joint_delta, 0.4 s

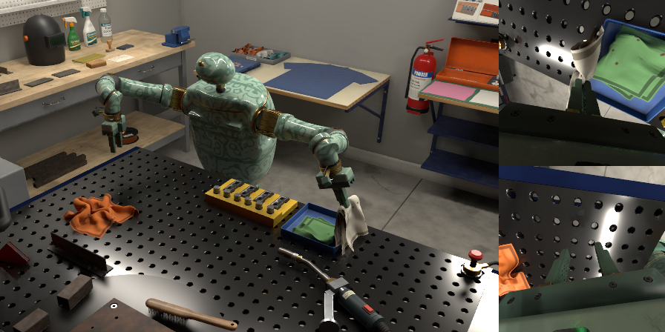R joints 130 50 -98 105 -113 119 -95, 518 -246 116, 0 0 -100, -94 -33 0, 44. L joints 139 82 -102 72 121 -144 39, 424 704 138, -12 38 -92, 0 -93 -38, 3. Torso joints 174. Base. Camera 1786 1235 1026, -74 -49 -47, -56 83 1

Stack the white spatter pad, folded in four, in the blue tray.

L494521489575538481577498 B500500500
